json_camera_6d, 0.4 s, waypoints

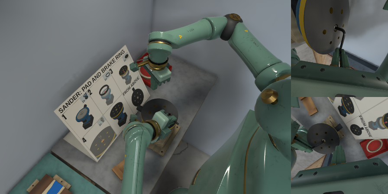R 33 -42 870, -6 59 81, -54 -70 47, 0. L 101 88 856, 62 -17 77, 39 -78 -49, 5. Base. Camera 1810, 6 -59 -81
{"right": {"position": [0.033, -0.042, 0.870], "rotation": [-0.840, 0.408, -0.359, -0.540, -0.699, 0.469], "gripper": 0.000}, "left": {"position": [0.101, 0.088, 0.856], "rotation": [-0.681, -0.599, 0.421, 0.389, -0.783, -0.485], "gripper": 0.005}, "base": [0.000, 0.000, 0.000]}

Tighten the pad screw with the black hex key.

{"right": {"position": [0.033, -0.041, 0.870], "rotation": [-0.840, 0.408, -0.358, -0.540, -0.698, 0.470], "gripper": 0.000}, "left": {"position": [0.082, 0.096, 0.849], "rotation": [-0.411, -0.744, 0.527, 0.494, -0.668, -0.557], "gripper": 0.000}, "base": [0.000, 0.000, 0.000]}
